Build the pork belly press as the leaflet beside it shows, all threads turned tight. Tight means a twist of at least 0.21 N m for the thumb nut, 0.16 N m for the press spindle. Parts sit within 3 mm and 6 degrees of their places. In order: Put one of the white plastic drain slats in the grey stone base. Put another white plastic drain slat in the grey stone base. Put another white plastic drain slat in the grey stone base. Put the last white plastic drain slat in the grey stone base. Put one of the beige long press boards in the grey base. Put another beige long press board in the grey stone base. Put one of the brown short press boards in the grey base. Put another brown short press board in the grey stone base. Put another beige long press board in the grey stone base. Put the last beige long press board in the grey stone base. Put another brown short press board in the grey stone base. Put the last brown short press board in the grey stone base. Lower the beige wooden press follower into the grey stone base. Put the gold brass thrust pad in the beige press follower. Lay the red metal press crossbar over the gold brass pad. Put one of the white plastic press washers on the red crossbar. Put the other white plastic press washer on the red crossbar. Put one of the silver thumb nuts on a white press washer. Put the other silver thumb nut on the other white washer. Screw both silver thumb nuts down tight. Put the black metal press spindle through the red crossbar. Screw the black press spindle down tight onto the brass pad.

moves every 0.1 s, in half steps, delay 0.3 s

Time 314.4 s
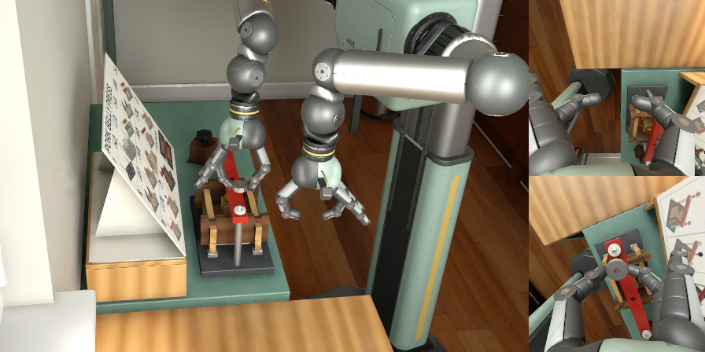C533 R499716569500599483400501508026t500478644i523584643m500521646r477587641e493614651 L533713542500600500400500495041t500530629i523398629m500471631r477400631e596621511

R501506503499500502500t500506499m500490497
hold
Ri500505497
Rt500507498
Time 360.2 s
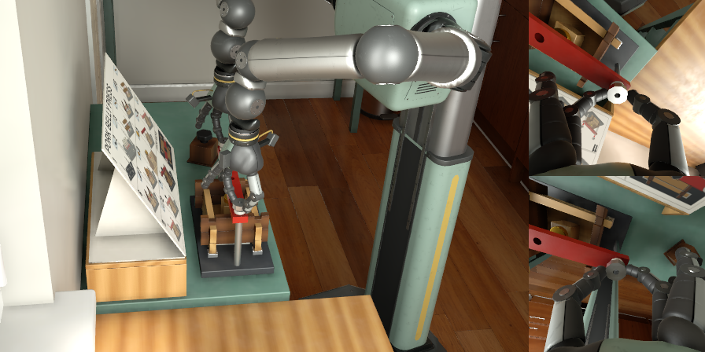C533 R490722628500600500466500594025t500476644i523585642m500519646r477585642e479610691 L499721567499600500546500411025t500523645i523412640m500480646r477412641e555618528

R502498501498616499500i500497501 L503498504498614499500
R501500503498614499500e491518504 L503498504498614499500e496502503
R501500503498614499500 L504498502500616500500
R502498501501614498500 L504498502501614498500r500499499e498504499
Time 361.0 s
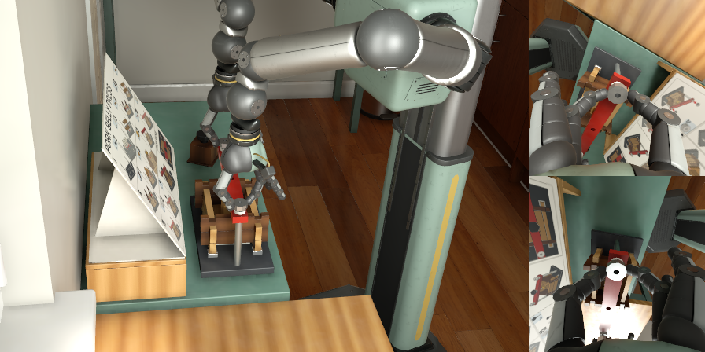C533 R490722628500600500598500518025t500477644i523578645m500520646r477578645e475618693 L500721567500600500405500469025t500524645i523413642m500480646r477415643e555614531

R502498501500614500500 L502500501500614500500e497504501
R501498503498614499500e501496498 L502498501500614500500r500503501e497504501
R499500502498616499500e504490497 L502498501500616500500
R499498502500614500500 L502500501500614500500e496506500
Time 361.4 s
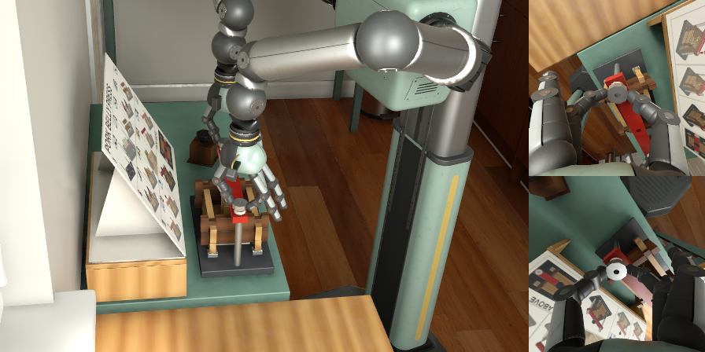C533 R490722628500600500577500436025t500477644i523578645m500520646r477578645e473623694 L500721567500600500415500552025t500523645i523413642m500480646r477416643e555614530

R499498502500616500500 L499498502499616502500r500503501
R499500502500616500500e502496496 L499498502500614500500
R499500502498614499500e504490497 L499498502498614499500
R499498502498588499500t500504499m500493498 L499498502500588500500t500495499m500507498
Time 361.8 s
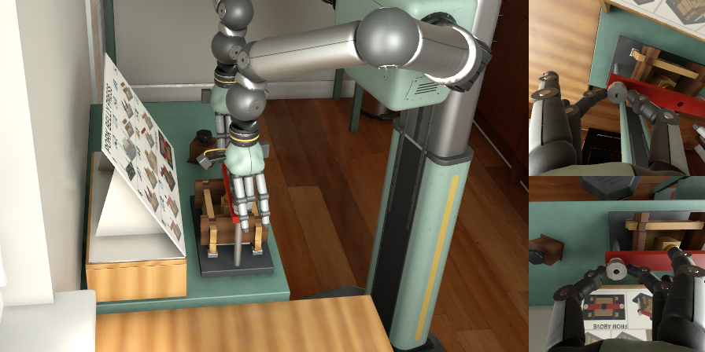C533 R490722628500600500501500400025t500477644i523578645m500520646r477578645e473623694 L500721567500600500485500599025t500523644i523413642m500480646r477419644e555614530

R499498502500542500500t500501500m500500501 L501498503500542500500t500499500m500501500r500499499
R501500503500484500500t500499500m500501500 L502498501500484500500t500501500m500499500
R502500501500432500500m500501500 L502498501499432502500
R502498501500400500500t500499500m500501500e508480493 L502500501499402502500t500501500r500499500
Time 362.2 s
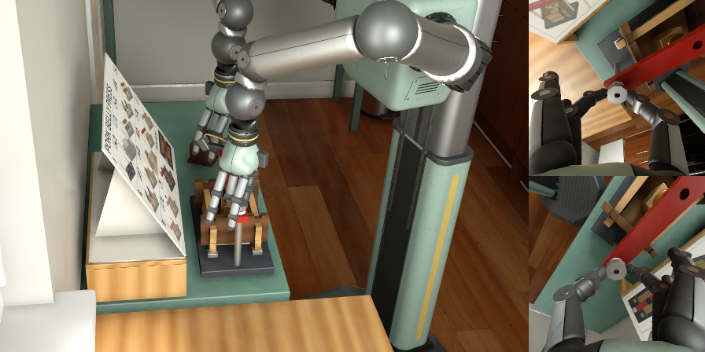C533 R490722628500600499435500424026t500476645i523578645m500520646r477578645e473622694 L499721567500600500554500584026t500523645i523413642m500479646r477421645e555611532

R504498502501390503500m500501500 L504500502502392501500t500501500m500499500
R506498501501390503500t500497499m500503499 L504498502502390501500t500504500m500497500
R504498500500392500500m500504499e506484492 L504498502500392500500t500503500
R504498502500390500500t500499500i500502499r500502499 L504498502500390500500
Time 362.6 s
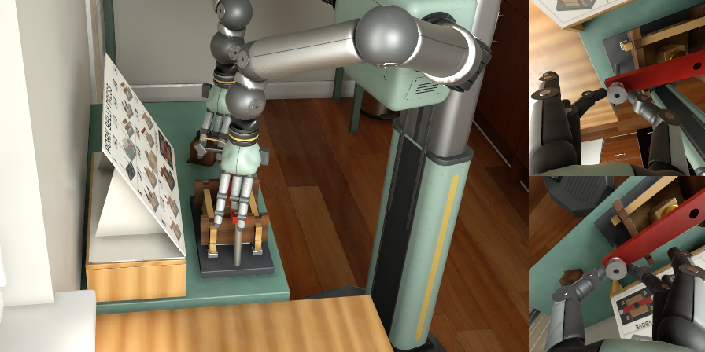C533 R490722628500600500483500402030t500475645i523578645m500522647r477578645e475619693 L499721567500600500504500600029t500525645i523413642m500478647r477420644e555615530

R501498503500390500500t500499500i500509495r500509495 L503500504500390500500i500493495m500498500r500490495e496516495
R503500504502390501500i500516491r500514492 L503500504500390500500i500489492r500484491
R503500504499390502500t500499501i500515491r500514492e511480492 L502498501500390500500i500489491r500485490
R503498504499390502500i500511493r500513492 L502498501500390500500i500491493r500489492
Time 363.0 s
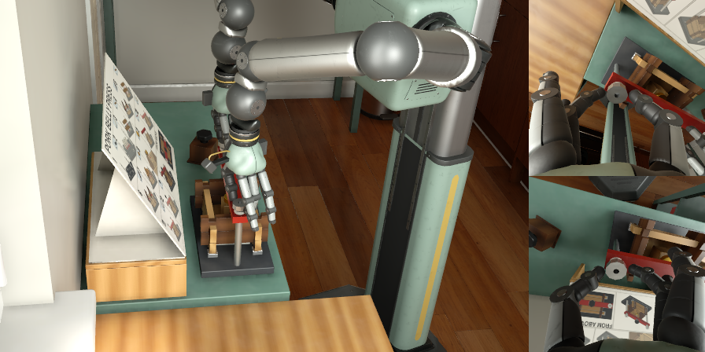C533 R490722628500600500561500420036t500473644i523579644m500526646r477578645e476615692 L500721567500600501429499570035t500528645i523413641m500475647r477420644e556619527

R502498501500390500500i500509494m500500501r500510493 L503498504500390500500i500493494r500496496
R502498501502390501500i500507495r500509493 L503498504500392500500e496512500
R501500503501392503500i500505496e512480491 L501500503500392500500r500496497e494492506
R501498503499390502500i500502498 L501498503500390500500r500495496
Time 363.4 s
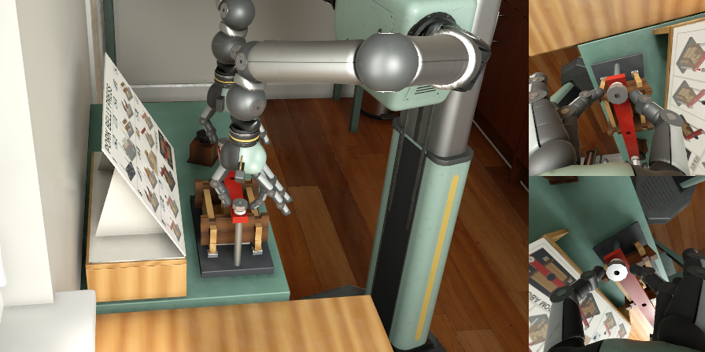C533 R490722628500600500600500492037t500472645i523595635m500526646r477595635e478611691 L500721567500600501400500494036t500528645i523401632m500474647r477405635e556624525

R501498503500392500500i500503497e511482492 L503498504500390500500i500499499r500496497e496508500
R501498503500390500500r500501499 L501498503500390500500r500496497e495496504
R502498501500390500500 L499498502500390500500r500496496e494494506
R501498503499390502500 L502498501500390500500
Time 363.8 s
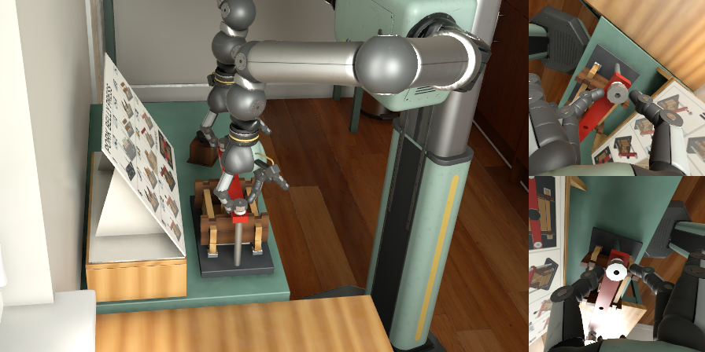C533 R490722628500600500573500568037t500472645i523600632m500527647r477602630e481606689 L500721567500600501437500423036t500528645i523398630m500474647r477402633e556624526

R501500503499390502500e498502499 L502500501500390500500r500496496e496506500
R502498501501390503500 L500498500500392500500r500497498e494494506
R500498500502390501500e499502497 L499498502499390502500
R501498503500390500500e494510503 L502498501500390500500r500496497e496510500
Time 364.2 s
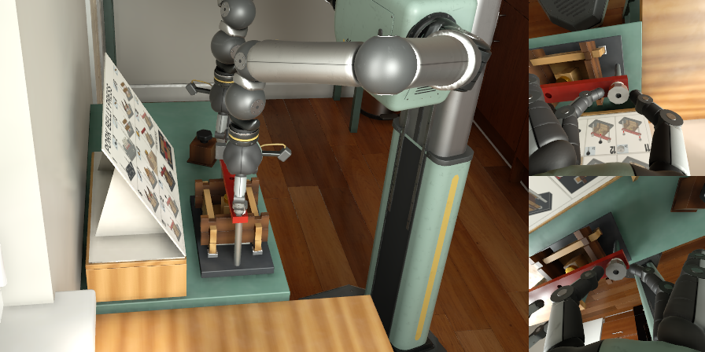C533 R490722628500600500499500600037t500472645i523600632m500526647r477602629e483604688 L499721567500600501515501401036t500528645i523397629m500474647r477401632e555624526

R502500501500392500500 L502498501500392500500r500498498e495496504
R500500500499392502500t500504500i500503497m500496500e496504498 L499498502499392502500t500496500m500504500e497496505
R502498501499390502500t500506500m500494500 L502498501500390500500t500495500m500505500
R502498501500416500500e501502498 L504498502500414500500t500495500m500505500
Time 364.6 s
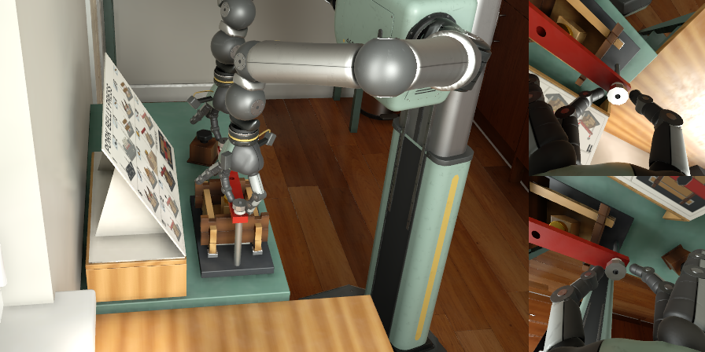C533 R490722628500600500426500567037t500472645i523600632m500526647r477603629e483603688 L499721567500600500583500444036t500528645i523397629m500474647r477397629e555623526

R502498501500458500500t500501500m500498500 L502498501500458500500t500499500m500501500
Rt500504499i500502498m500495498r500499501 Lt500496499i500502502m500505498r500498499
Rt500507497i500499500m500489496r500495504 Lt500493498i500505505m500511496r500502501
Rt500510496i500496503m500485494r500494505 Li500506505m500510497r500506505
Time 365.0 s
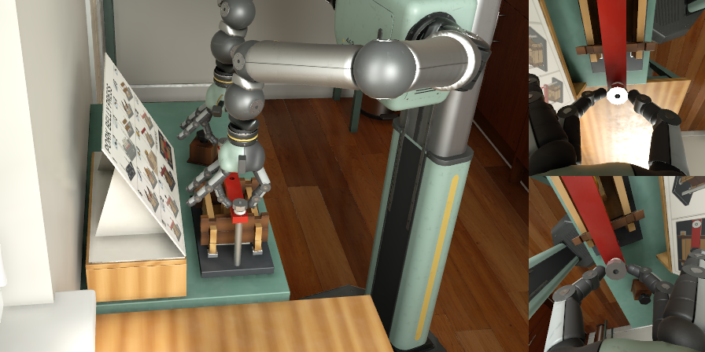C533 R490722628500600500400500505030t500475645i523600632m500522647r477603629e483604688 L499721567500600500600500510029t500525645i523397629m500477647r477400631e555625525

Ri500495504m500487495r500494505 Lt500492498i500506505r500506505
R501498503502508501500t500514496i500497503m500482494r500494505 L502498501499508502500t500490497i500506505m500513496r500506505
R501498503502546501500t500522492m500471487r500494505 L504498502499546502500t500483494i500506505m500522491r500505504e501488503
R500498504500588500500t500528488i500499501m500463480r500493505 L504498502500588500500t500478491i500507505m500530486r500504503
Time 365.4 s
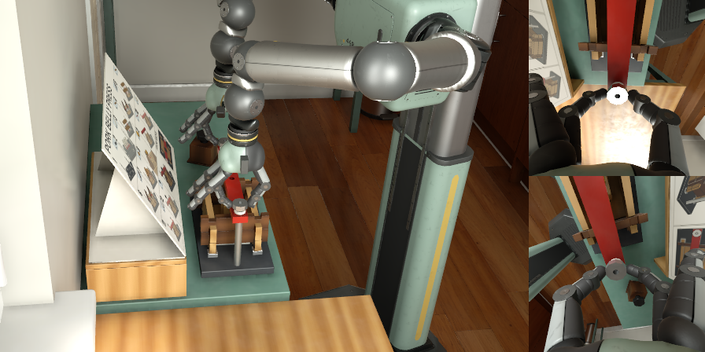C533 R490723628500600500400500503027t500475645i523594636m500520646r477598633e483604688 L499721567500600500599500511027t500524645i523402633m500479646r477402634e555625525

R500498504500606500500i500497502m500463480r500494504 L501498503498606499500t500477490i500504503m500533484r500503502
R501498503500612500500i500496503m500463480 L501498503498610499500t500475489i500502502m500536481r500503502e498480508
R501498503499612502500i500497502m500464480r500496502 L501498503500612500500t500474488i500502501m500538480
R501498503499610502500r500496502e489518508 L501496503500610500500r500502501
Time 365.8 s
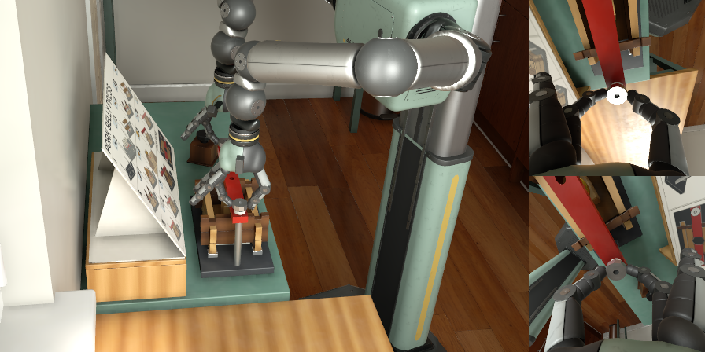C533 R490723628500600500411500546025t500477645i523592638m500519646r477591639e481607689 L499721567500600500594500467025t500523644i523409639m500479646r477408638e555623526

R501498503498610499500r500496502 L501496503500610500500i500503502m500537480r500503502
R501498503498610499500i500501499r500495503 L499496502500610500500i500504502e495480513
R501498503500610500500 L500496504498610499500r500503502
R501498503500612500500e492516502 L500496504498612499500r500501501e494478515
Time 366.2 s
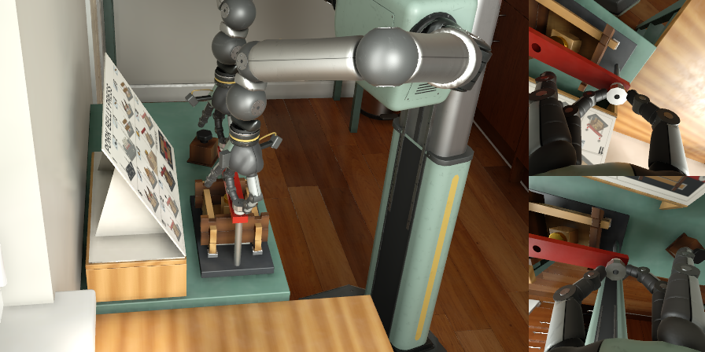C533 R490723628500600501475499597024t500477644i523587642m500519646r477585642e478611691 L500721567500600500538500408024t500522644i523412640m500480646r477411640e555619528

R501498503498610499500 L500496504500610500500i500503502
R501498503497610501500 L500496504500610500500i500504502r500499499e499498502
R502498501500612500500 L502498505500612500500r500498499
R502498501500606500500e494516499 L502496505500608500500i500501500
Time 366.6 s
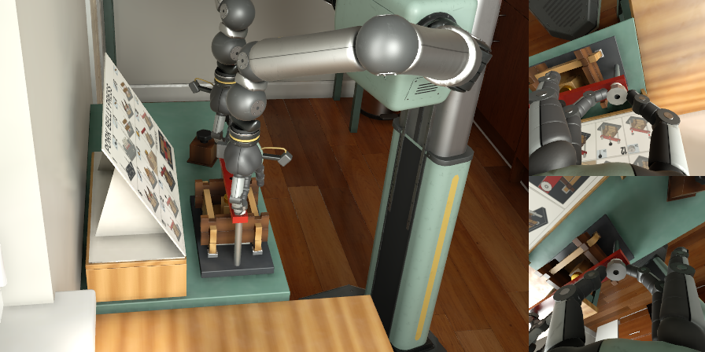C533 R490723628500600501555499584024t500477644i523584643m500519646r477581644e476615692 L500721567500600500457500410024t500522644i523416642m500480646r477413642e555614530

R501498503499586502500 L502496505500586500500i500501500r500501500e497502501
R501498503497566501500 L502496505499566502500i500502501r500501500e499514493
R501498503498556499500 L502496505499556502500
R501498503500554500500 L502496505498554499500i500502501r500504502
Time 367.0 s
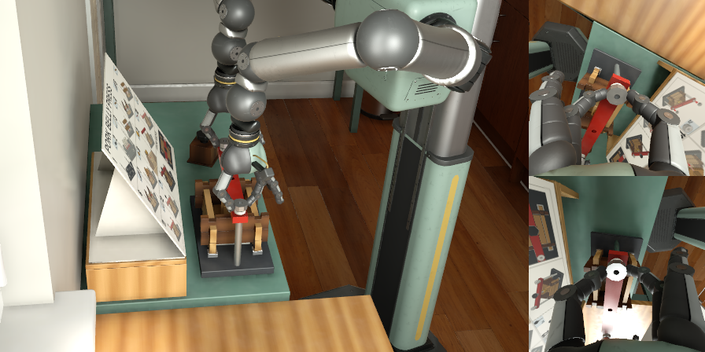C533 R490723628500600501598500519024t500478644i523584643m500519646r477581644e475619693 L500721566500600500405500468024t500522644i523419644m500480646r477411640e555614530

R499498502500554500500 L503496506498554499500
R499498502500554500500 L504496505500554500500r500506503e498504499
R501496503499554502500 L504496505500554500500
R501496503499554502500 L503498504500556500500e498506499
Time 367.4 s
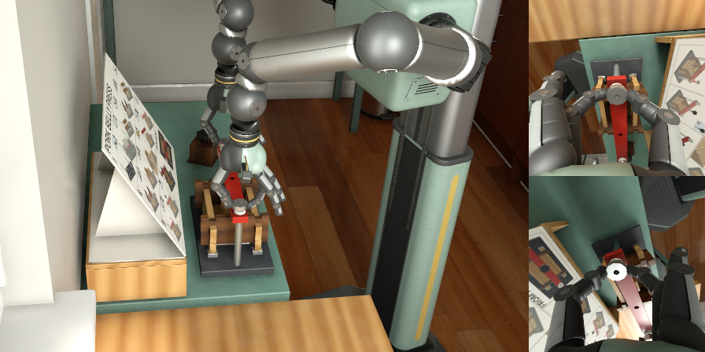C533 R490723628500600500597500475024t500478644i523584643m500519646r477581644e474621693 L499721566500600500401500511024t500522644i523421645m500480646r477415642e555614530

R501498503500554500500e498504499 L503496504500556500500r500503501
R501498503500554500500e504490493 L503496504500554500500
R499498502500554500500e506480492 L504498502500554500500e496500503
R501496503500554500500 L504496502500554500500e498514495
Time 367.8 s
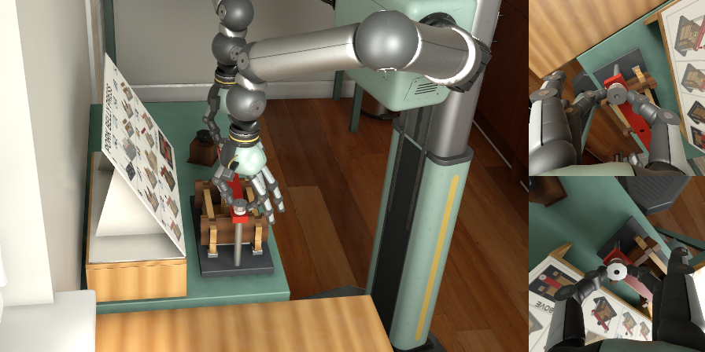C533 R490723628500600500579500439024t500478644i523584643m500520646r477581644e473623694 L499721567500600500413500550024t500522644i523422645m500480646r477419644e555614530

R501498503500554500500 L502498501500554500500
R501498503500552500500 L502498501500552500500
R501496503499540502500 L502496501500540500500
R501498503499526502500 L502496501500526500500
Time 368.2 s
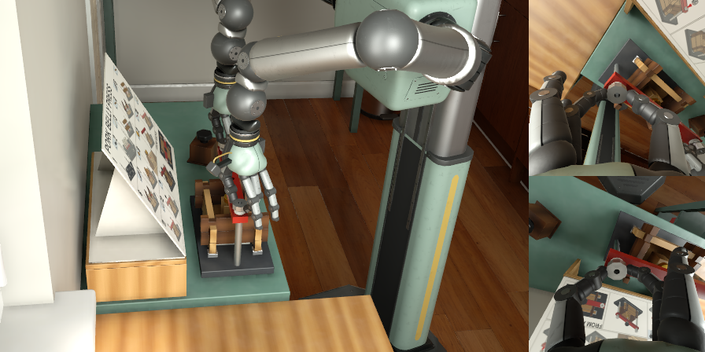C533 R490723628500600500548500412024t500478644i523584643m500520646r477581644e474621693 L500721567500600500440500580023t500522644i523422645m500480646r477422645e555615530

R504498502500520500500 L502498501499520502500
R502498501500496500500 L502498501500496500500
hold
hold
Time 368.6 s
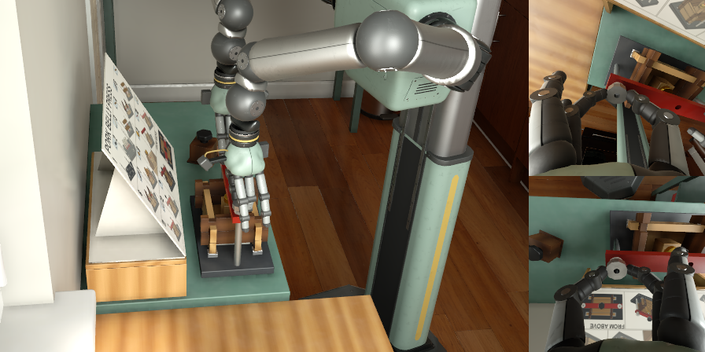C533 R490723628500600500523500403024t500478644i523584643m500520646r477581644e473623694 L499721567500600500463500593024t500522644i523422645m500480646r477422645e555614530

hold
hold
R501498503500522500500
R501498503500542500500e504490497
R501498503500548500500e507478495
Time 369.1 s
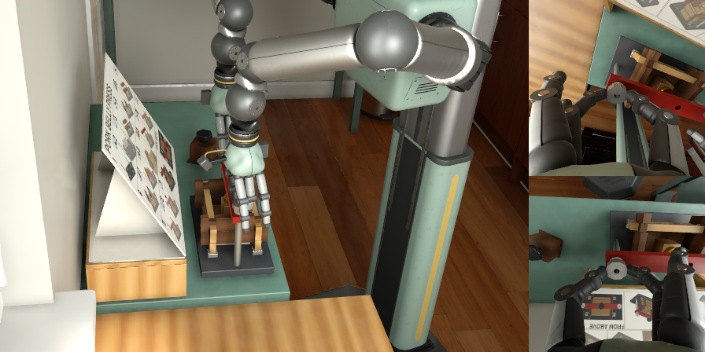C533 R490723628500600500527500404024t500478644i523584643m500520646r477581644e473623694 L499721567500600500459500591023t500522644i523422645m500480646r477422645e555615530

R502498501500546500500
R502498501500536500500
R502498501500484500500 L502498501500500500500
hold
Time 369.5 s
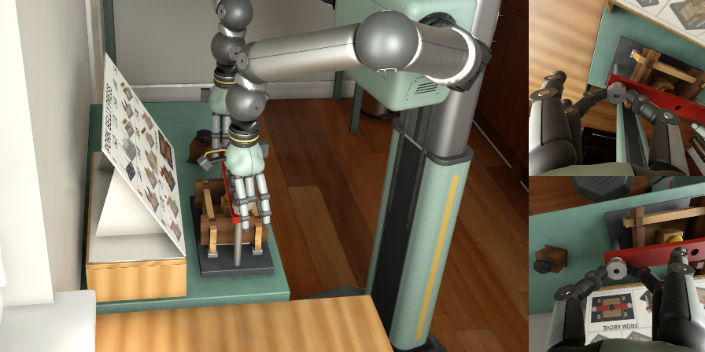C533 R490723628500600500500500400024t500478644i523584643m500520646r477581644e474621693 L499721567500600500459500591023t500522644i523422645m500480646r477422645e555615530

hold
hold
hold
Rt500513495i500503499m500479492 Lt500487495m500520492
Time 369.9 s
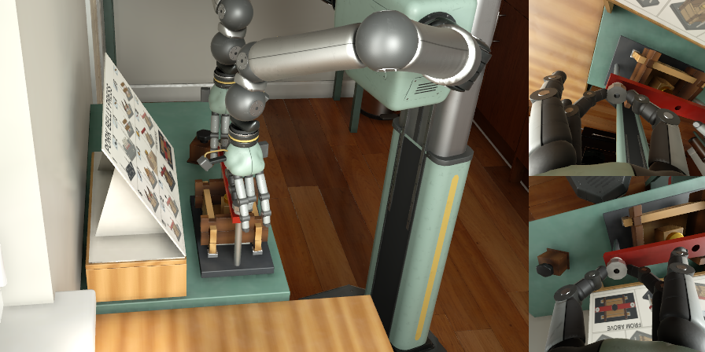C533 R490723628500600500503500400024t500478644i523584643m500520646r477581644e474621693 L499721567500600500459500591023t500522644i523422645m500480646r477422645e555615530

Rt500499500i500501500m500499500 Lt500501500m500501500
Rm500501500 Lm500499500
Ri500498501
Rt500500499i500499500 Lt500500499
Rt500499500i500501500m500501500r500501499 Lt500501500m500499500
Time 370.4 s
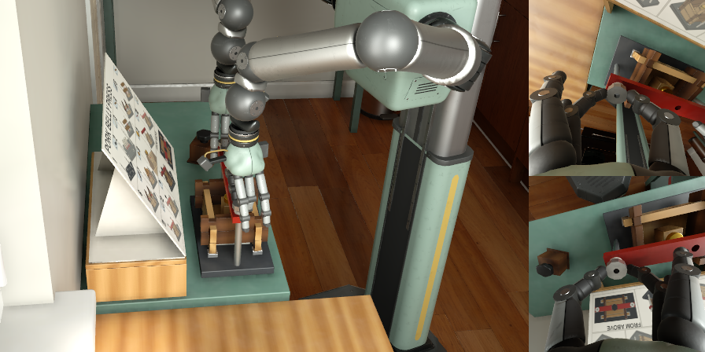C533 R490723628500600500503500400028t500476644i523585643m500522646r477581644e474621693 L499721567500600500459500591028t500524644i523422645m500478646r477422645e555615530

Rt500496500i500504498m500505500r500504498 Lt500504500m500497500
Rt500495500i500504498m500505500 Lm500497500
Rt500496500
Rt500498500i500508495r500509494 Li500488494m500498500r500488494
Ri500510493r500510493 Li500482489m500498500r500483491
Ri500507495r500510493 Li500483489r500484490
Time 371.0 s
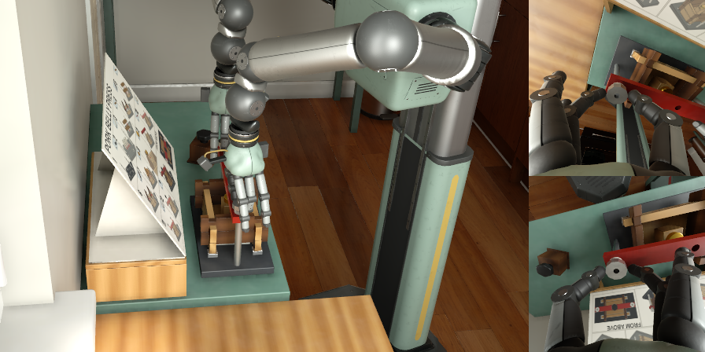C533 R490723627500600500502500400036t500472644i523587641m500526646r477585642e474621693 L499721567500600501459500591033t500527644i523422645m500476646r477422645e555615530

Ri500505496r500510492 Lt500501501i500487490r500489492
Ri500505496r500508493 Li500491493r500492493
Rr500506495 Li500494495r500491492
R501492503r500504497
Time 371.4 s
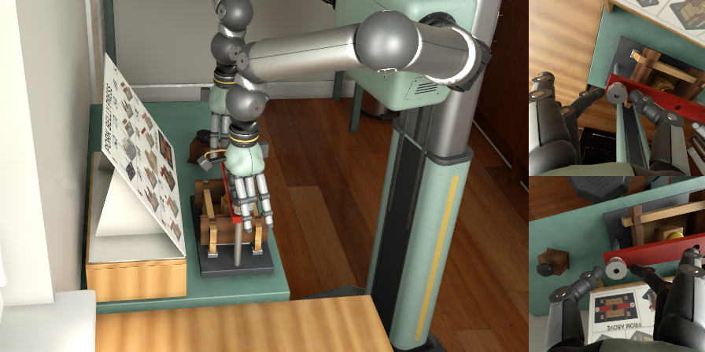C533 R490723628500600500502500400038t500471644i523595636m500527646r477595636e474621693 L499721567500600501459500591036t500528644i523405636m500474646r477405636e555615530

R501480503i500504496 Lr500493494
R502468501i500504497 Li500499499r500496496
R502462501 Lr500496496
R504470502 Lr500499499
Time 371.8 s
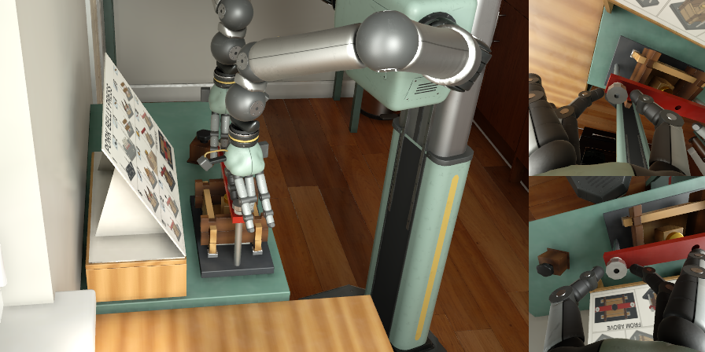C533 R490722628500600500502500400038t500471644i523599632m500527646r477603629e474620694 L499721567500600501459500591037t500529645i523398630m500473646r477401633e555615530

R504486502
hold
hold
Rt500499501
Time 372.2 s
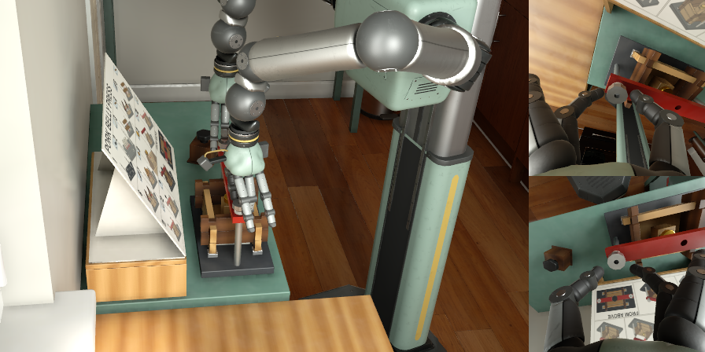C533 R490715628500600500503500400038t500471644i523602630m500527646r477603629e475617695 L499721567500600501459500591037t500529645i523398629m500473646r477397629e555615530

Rt500493503i500496503m500507502r500496503
Rt500478505i500487509m500518503r500488509
Rt500463502i500478514m500535502r500481513
Rt500463499i500477513m500536499r500476513
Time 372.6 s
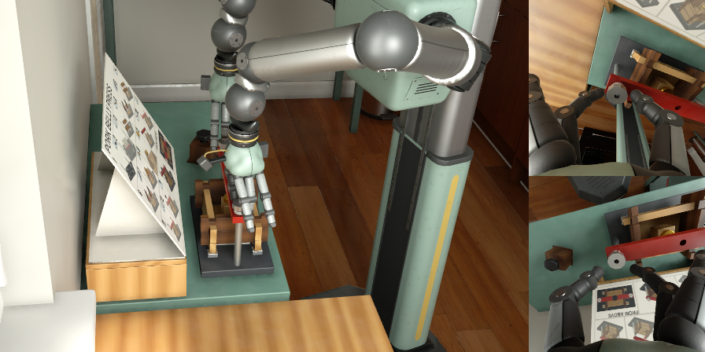C533 R490715628500600500502500400041t500470645i523602630m500528647r477602630e475617695 L499721567500600501459500591037t500529645i523398629m500473646r477397629e555615530

Rt500470496i500483510r500482510
Rt500482496i500491505m500517497r500489505
Ri500496502
Rm500505499
